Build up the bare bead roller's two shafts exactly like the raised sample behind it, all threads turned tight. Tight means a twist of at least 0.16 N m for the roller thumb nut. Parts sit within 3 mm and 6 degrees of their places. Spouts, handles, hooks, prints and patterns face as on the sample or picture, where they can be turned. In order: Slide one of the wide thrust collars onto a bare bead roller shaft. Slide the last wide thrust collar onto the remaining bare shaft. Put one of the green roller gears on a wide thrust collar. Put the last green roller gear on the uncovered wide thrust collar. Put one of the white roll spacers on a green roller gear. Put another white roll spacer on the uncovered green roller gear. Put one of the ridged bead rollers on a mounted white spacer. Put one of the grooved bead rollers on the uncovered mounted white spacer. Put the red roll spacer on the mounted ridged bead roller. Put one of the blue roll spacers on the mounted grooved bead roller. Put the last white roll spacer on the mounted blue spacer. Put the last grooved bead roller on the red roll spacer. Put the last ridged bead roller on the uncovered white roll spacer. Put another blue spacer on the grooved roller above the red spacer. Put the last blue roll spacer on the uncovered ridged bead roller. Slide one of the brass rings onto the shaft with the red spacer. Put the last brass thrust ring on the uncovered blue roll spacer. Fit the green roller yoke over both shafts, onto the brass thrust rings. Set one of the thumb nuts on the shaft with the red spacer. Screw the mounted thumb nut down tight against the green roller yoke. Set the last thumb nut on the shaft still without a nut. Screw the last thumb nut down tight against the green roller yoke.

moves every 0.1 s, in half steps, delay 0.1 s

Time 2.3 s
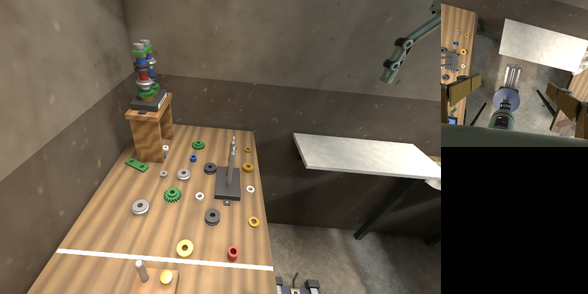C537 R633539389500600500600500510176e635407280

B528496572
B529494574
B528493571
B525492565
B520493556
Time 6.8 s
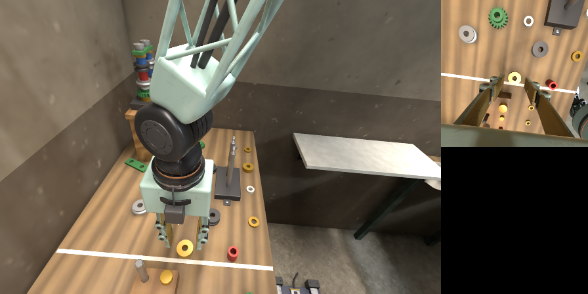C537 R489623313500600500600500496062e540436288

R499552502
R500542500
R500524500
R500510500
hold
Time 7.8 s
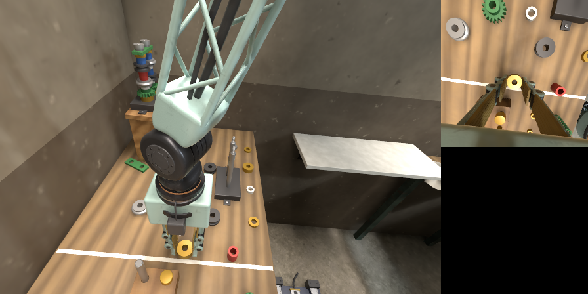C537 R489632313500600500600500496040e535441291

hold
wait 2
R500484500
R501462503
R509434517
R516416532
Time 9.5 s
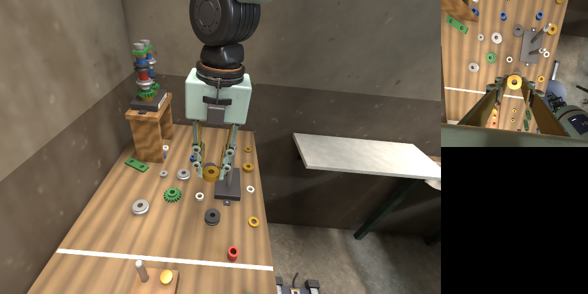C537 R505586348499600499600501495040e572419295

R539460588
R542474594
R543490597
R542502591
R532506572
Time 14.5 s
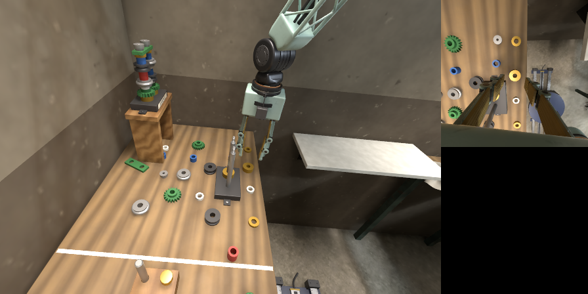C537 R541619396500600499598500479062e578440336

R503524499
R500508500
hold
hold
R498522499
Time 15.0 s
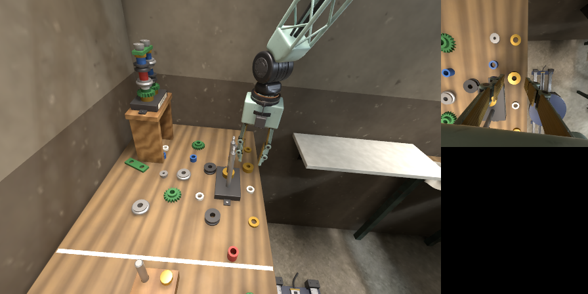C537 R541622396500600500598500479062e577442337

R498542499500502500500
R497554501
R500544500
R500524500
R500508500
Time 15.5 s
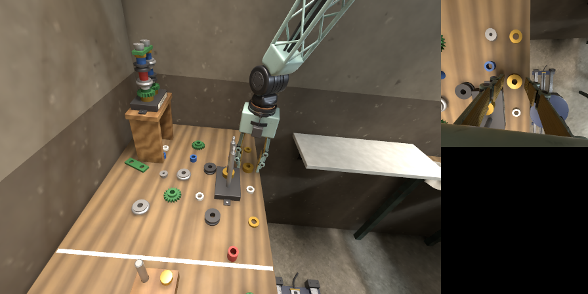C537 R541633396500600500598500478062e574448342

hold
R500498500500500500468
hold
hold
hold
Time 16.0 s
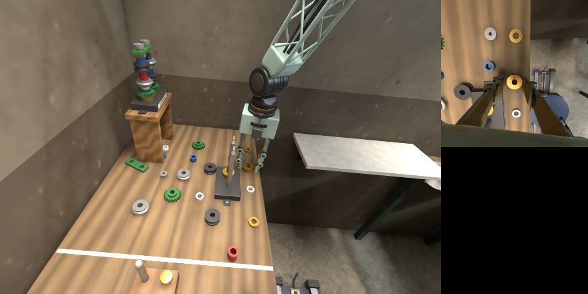C537 R541632396500600500598500478043e574448342

hold
hold
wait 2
R500482500
R500458500
R498426496501498498500
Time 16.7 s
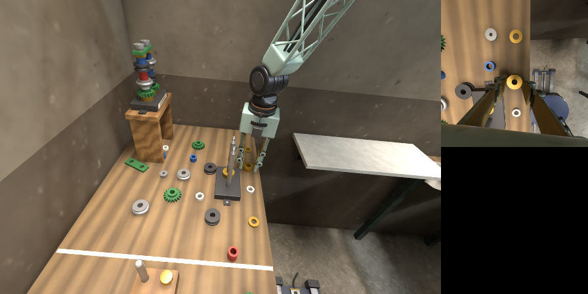C537 R541628396500600500598500478043e575445340

R494402494500496500500
R492390490498494499500
R491388488498494499500
R489392487498494499500
R490390485498492499500
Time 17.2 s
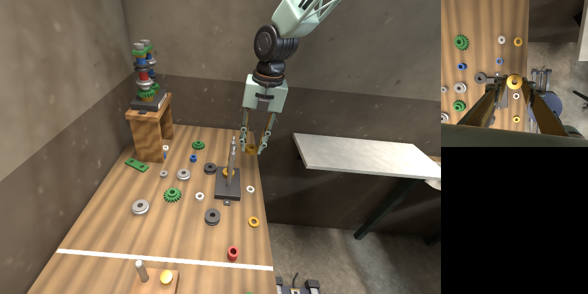C537 R539601393500600501599500483043e582430324

R483394481498492499500
R474402469498492499500
R460424446498490499500
R446450429500490500500
R436482419500492500500
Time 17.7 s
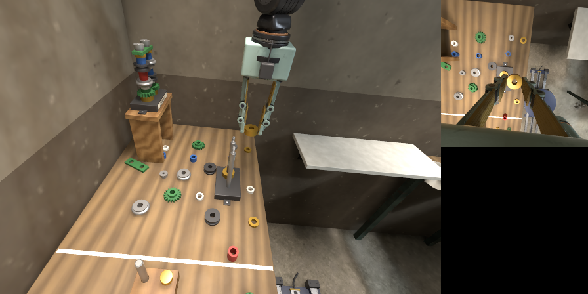C537 R530579382500600501600500491043e585420308

R437500417497492501500
R451510434
R467508458496496502500
R484504479
hold
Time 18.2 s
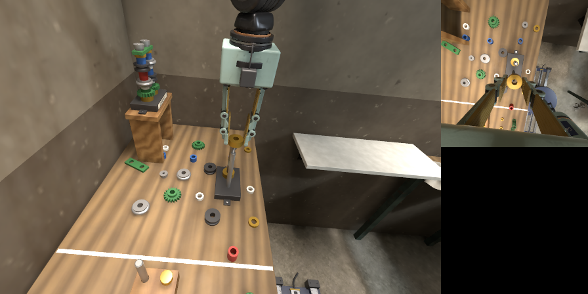C537 R519580367501600501600499496043e580418300

hold
hold
R500514500
R500528500
R499540502500502500500
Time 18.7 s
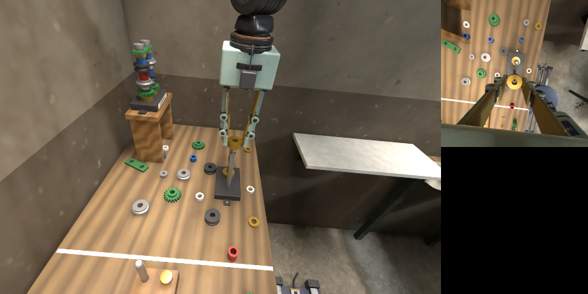C537 R519583367500600500600500496043e579419302

R500544500
R500556500
R500568500
R500580500
R500588500
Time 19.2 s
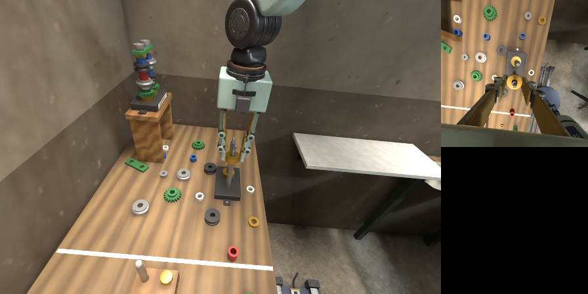C537 R519599367500600500600500495043e572426310

R499592502
R500590500
R500582500
R500570500
R500548500
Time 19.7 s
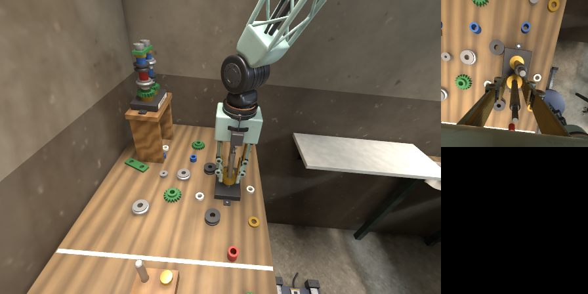C537 R519622367500600500600500495043e562438321

R500528500500500500514
R500512500
hold
hold
R501500498
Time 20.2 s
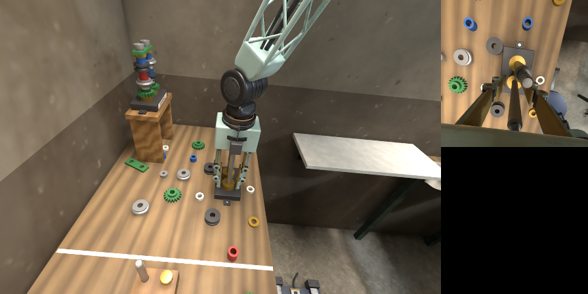C537 R519626367500600500600500495057e560440323

hold
hold
hold
R500480500
R500458500
R500424500
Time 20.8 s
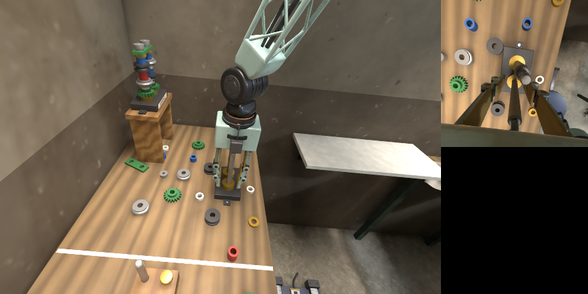C537 R519622367500600501600500495057e562438321

R500404500
R500390500
R500388500
R499388502
R498390499
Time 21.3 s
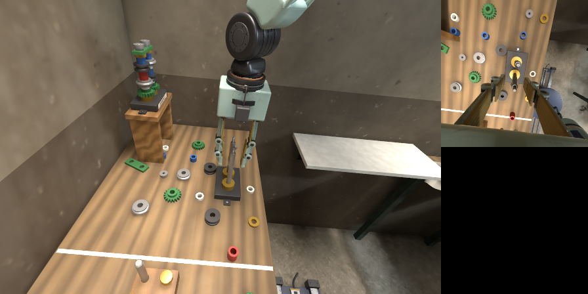C537 R519594367499600501600501495057e574423307

R485400498
R466418494497500498493
R439472490
R416528486
R408568483
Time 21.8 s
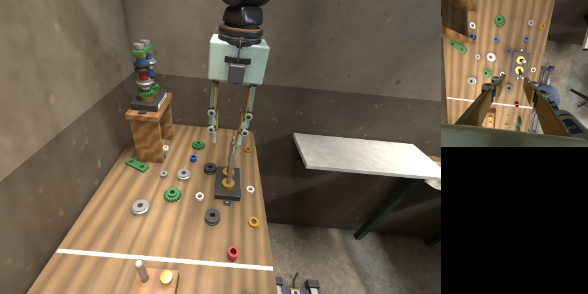C537 R508581365500600500600500495050e573421301

R415576483
R423582485
R425588486
R428588488
R431590487
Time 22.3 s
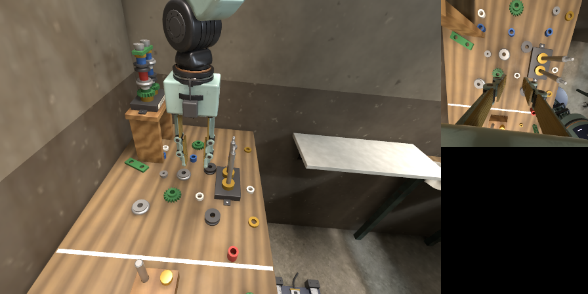C537 R487602361502600499600498495050e552436308

R434590487
R436588486
R448570490
R465548493
R483522497
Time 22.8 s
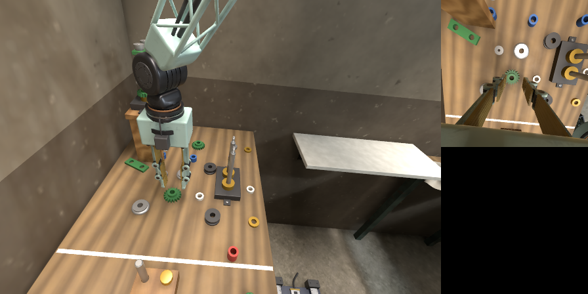C537 R473621358502600499600498495050e537451312

hold
hold
hold
R500518500
R500534500
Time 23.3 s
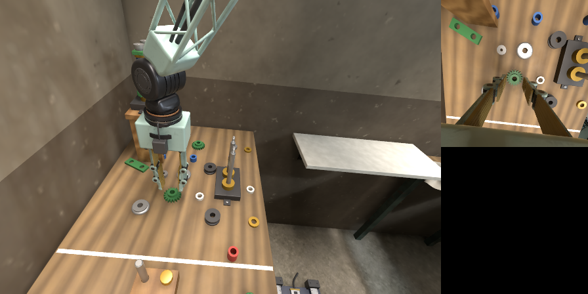C537 R472623358500600500600500495050e536451312

R500540500
R500530500
R501518498
hold
hold
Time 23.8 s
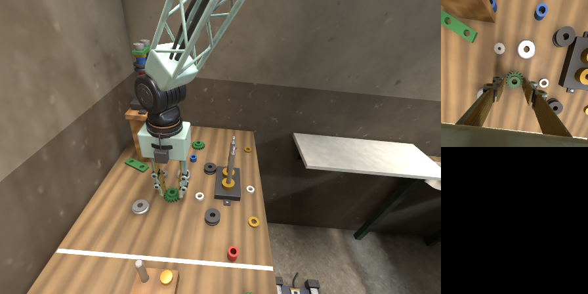C537 R472630358500600500600500495050e534455314

R500498500502498501468
hold
R500500500500500500500
hold
hold
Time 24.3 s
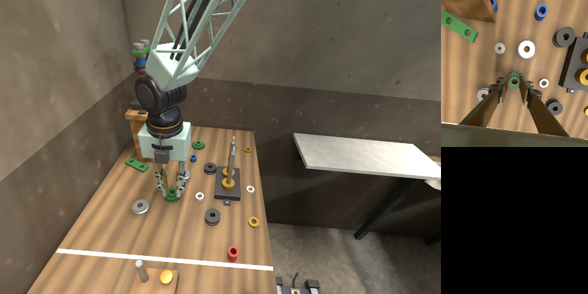C537 R472630358500600500600500495031e534455314

hold
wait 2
R502482501
R503460502
R514430504
R527410504
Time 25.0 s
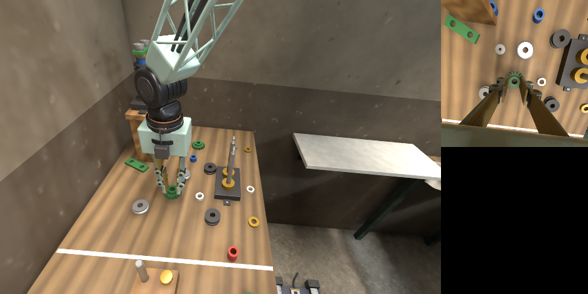C537 R473622358500600500600500495031e538450312

R544400507500502500500
R554404511
R560410512
R560410512498502496500
R562410513
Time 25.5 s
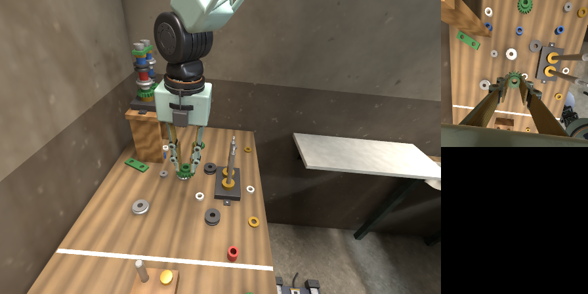C537 R487597361498600501600502494031e556433306

R562412513499502497500
R570418515499502497500
R579428516499502497500
R591452518
R596472519499502497500
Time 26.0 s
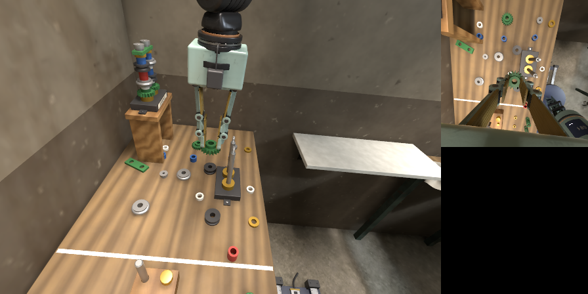C537 R507578365498600500600502492031e575420300

R579490516
R554498511
R525504505
hold
hold
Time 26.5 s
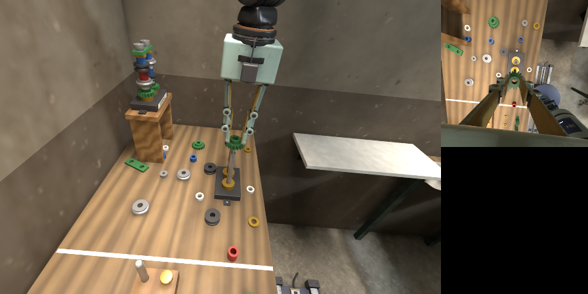C537 R519577367499600500600501492031e581417300

hold
R500514500
R502532501500502500500
R501546503
R500550500
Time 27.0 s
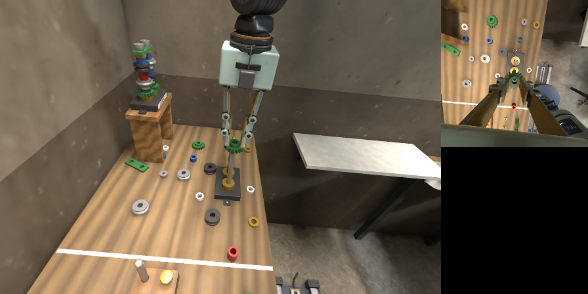C537 R519583367500600500600500491031e579420303

R500564500
R500582500
R500596500
R500598500
R500592500
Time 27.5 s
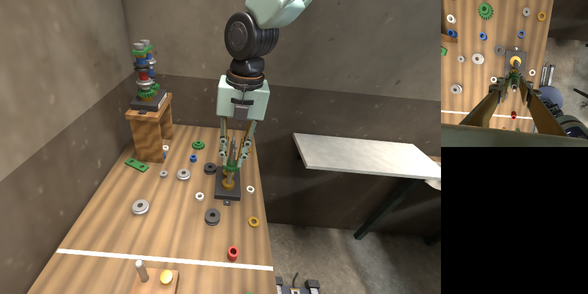C537 R519605367500600500600500491031e569429313

R500582500
R501558498
R501534498500500500514
R500512500
hold
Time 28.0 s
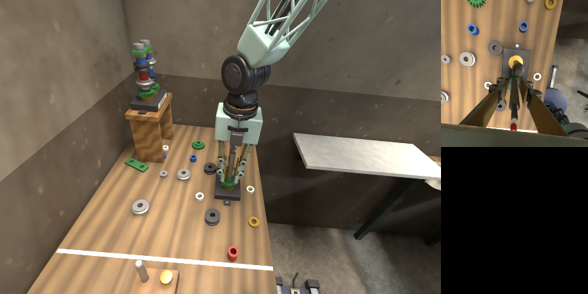C537 R519619367500600500600500491035e563436319

hold
hold
hold
R501480498
R501456498
R501424498
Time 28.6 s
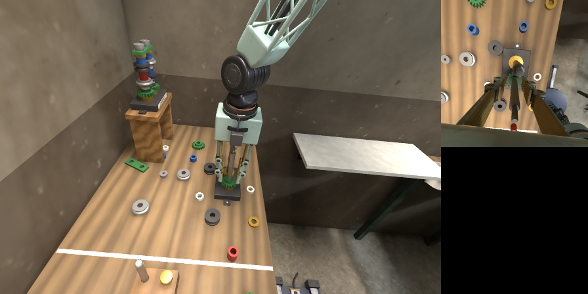C537 R519617367500600500600500491045e565434317

R499404502
R500390500500500500500
R498388503
R492394514
R485406530498500499505
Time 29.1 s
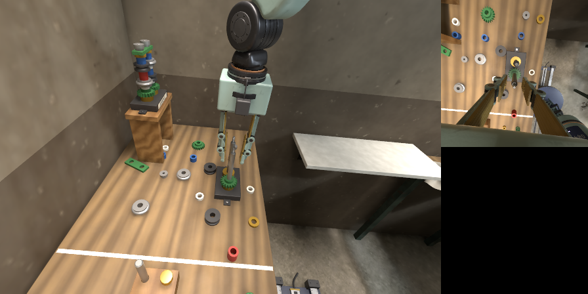C537 R519590368499600501600501491045e577421305

R470444559
R457482586498498499500
R448506601
R448508604
R448512604502498501500
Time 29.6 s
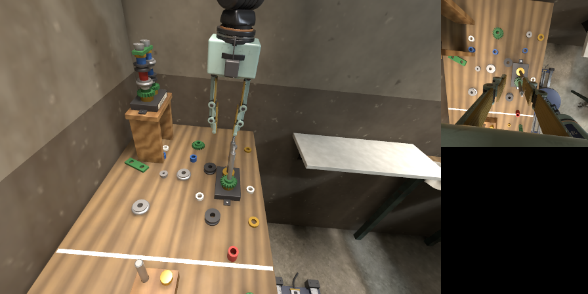C537 R509580387500600499600500492050e571430316

R448520601
R450532598
R452544595
R456566588505498503500
R463578576
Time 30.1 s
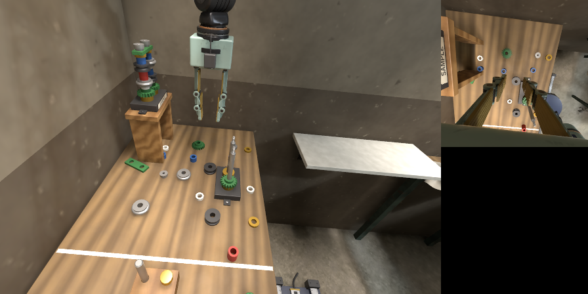C537 R496587412501600498600499493050e560449334

R468590562505498503500
R474600552
R480608539505498503500
R485606530
R488586521
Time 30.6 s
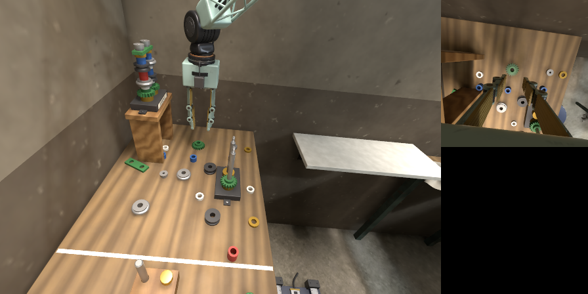C537 R489612426501600498600499495050e551470348

R494560515
R499528506
R499510502
R500502500502498501500
hold
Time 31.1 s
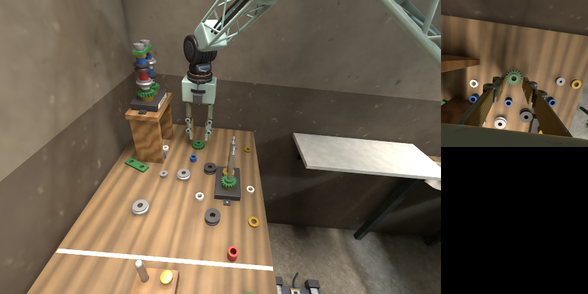C537 R488622428500600500600500495050e550474350

hold
R498516499
R497532501
R497540501
R500534500
